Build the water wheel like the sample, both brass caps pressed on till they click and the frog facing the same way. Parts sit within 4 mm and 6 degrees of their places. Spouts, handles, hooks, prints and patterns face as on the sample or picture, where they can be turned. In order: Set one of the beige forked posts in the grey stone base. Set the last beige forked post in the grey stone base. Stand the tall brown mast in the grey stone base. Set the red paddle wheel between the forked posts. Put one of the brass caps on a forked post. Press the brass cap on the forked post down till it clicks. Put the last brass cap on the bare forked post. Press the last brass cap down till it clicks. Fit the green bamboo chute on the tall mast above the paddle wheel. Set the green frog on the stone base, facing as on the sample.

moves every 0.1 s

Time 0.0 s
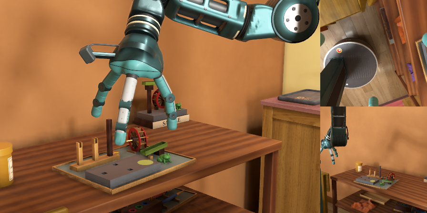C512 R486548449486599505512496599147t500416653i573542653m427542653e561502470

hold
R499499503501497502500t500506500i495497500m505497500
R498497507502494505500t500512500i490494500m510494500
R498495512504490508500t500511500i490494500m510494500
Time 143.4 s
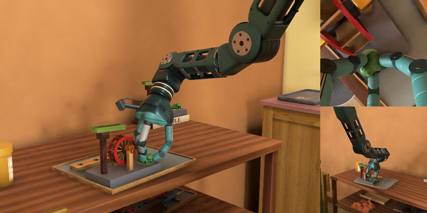C512 R490590532479598499537509593023t500480652i516509651m481511652e551516503

R498500499500499500500
R497500499
R497500500500499500500t500504499i497498499m505496498
Rt500501499i499499499m502499499
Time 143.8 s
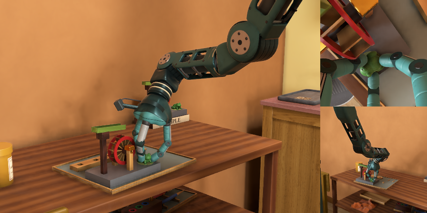C512 R489590532479598499535509593024t500480652i516510651m481511652e551515503

Rt500499500i501500500m499500500
Rt500499500i501501500m499501500
Rt500498500i502501500m498501500
Rt500498500i502501500m498501500
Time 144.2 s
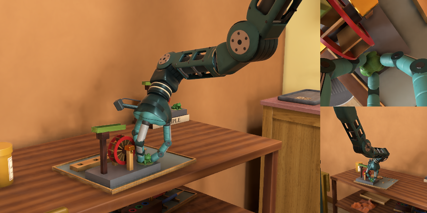C512 R489590532479598499535509593027t500478652i518510651m480512652e550515504

hold
Rt500498500i502501500
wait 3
Rt500503500i499500501m502499500
Rt500505500i498499501m504498500
Rt500504500i497498501
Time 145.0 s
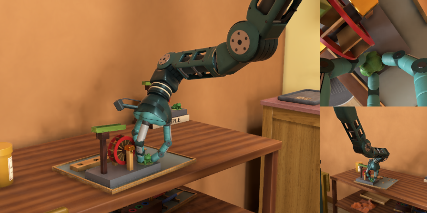C512 R489590532479598499535509593028t500478652i520511652m480512652e550515504

Rt500503499i496498499m504498499
Rt500505497i493496496m508496496
Rt500508496i491495494m511494494
Ri492495496
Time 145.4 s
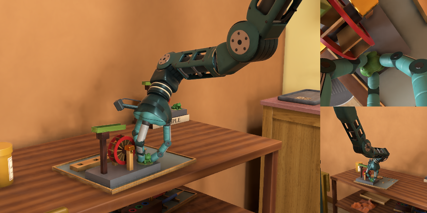C512 R489590532479598499535509593023t500480651i516510651m482511652e550515504

Rt500504499i496498499m507496497
hold
Ri496498498
hold
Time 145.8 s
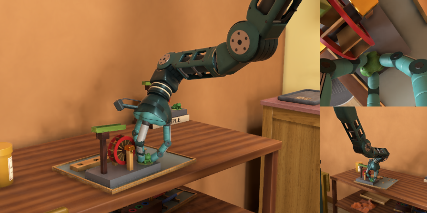C512 R489590532479598499535509593023t500480652i517510652m482511652e550515504

R500500500500499500500
R500500500500497500500
R500500500500495500500
R500500500500494500500
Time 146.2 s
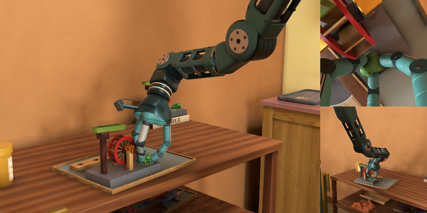C512 R489590532479598498532509594023t500480652i517510651m482511652e550514504

R500499500500495500500i497498499m505497498
R500499500500497500500t500501499i499499499m502499499
Rt500499500i501500500m499500500
Rt500498500i501501500m499501500
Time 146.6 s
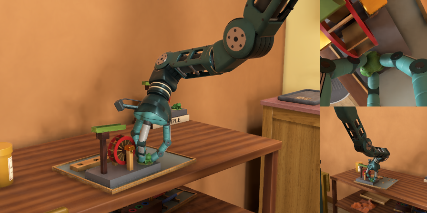C512 R489590532480598497527509596025t500479652i517510651m481511652e549513505

Rt500498500i502501500m498501500
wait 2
Rt500499500i502501500
Rt500498500i502501501
hold
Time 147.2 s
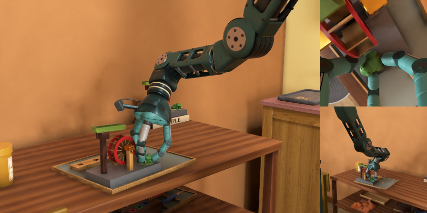C512 R489590532480598497527509596031t500476652i520512652m479512652e549513505

hold
R501493500
R502485500t500497500i503502500m497502500
R503477500502500503500t500491500i508505500m492505500
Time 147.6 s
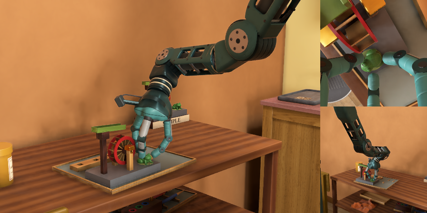C512 R490586532479598497527508596034t500474652i522513652m478513652e550514504

R504472499504500506500t500486500i513507500m487507500
R506471496508501510500t500483500i515509500m485509500
R508472494510501513500t500485500i515508500m485508500
R510473492511501515500
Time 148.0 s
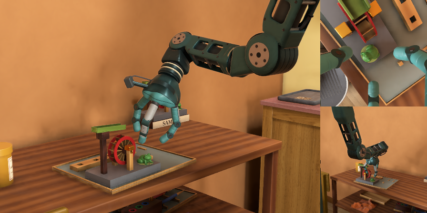C512 R492574531465593508527502596072t500455652i538522652m462522652e559521495

R511473492512501515500
R512474491512502515500
R512476491511502514500
R510479492509501512500
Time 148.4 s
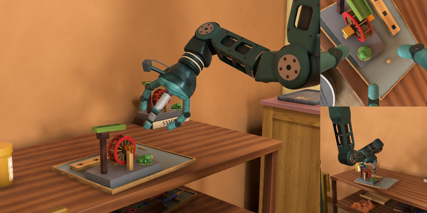C512 R496563528447582524530492595079t500452652i542524652m458524652e572526482

R507484494508501509500
R503491497
R501498499501500502500
R500500501
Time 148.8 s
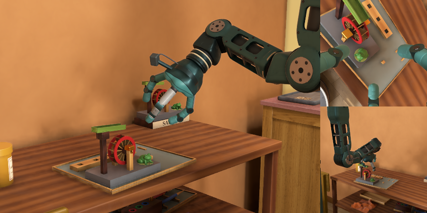C512 R497560526442577528531489594079t500452652i542524652m458524652e576527476

R500501501500500500500
hold
hold
hold
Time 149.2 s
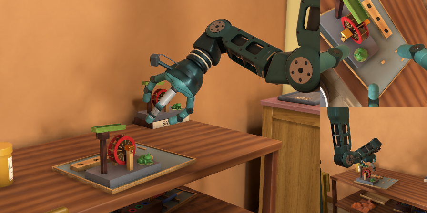C512 R497560527442577528531489594079t500452652i542524652m458524652e576527476

hold
R500500500
hold
hold
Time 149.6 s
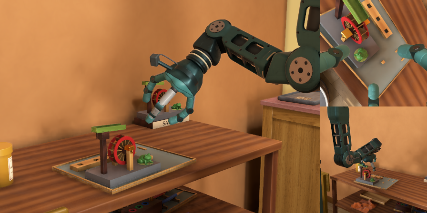C512 R497560527442577528531489594079t500452652i542524652m458524652e576527476

hold
hold
hold
hold
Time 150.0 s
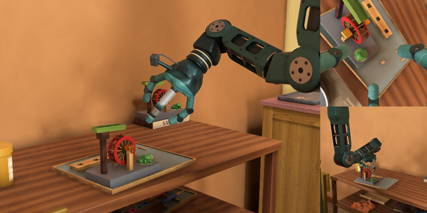C512 R497560527442577528531489594079t500452652i542524652m458524652e576527476

done
